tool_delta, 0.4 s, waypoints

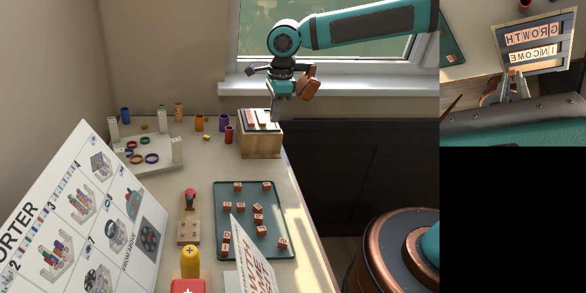R 176 443 826, 0 100 0, -9 0 100, 14. Camera 572, 2 56 83, 100 -3 0

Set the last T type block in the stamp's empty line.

R498503505500500504486
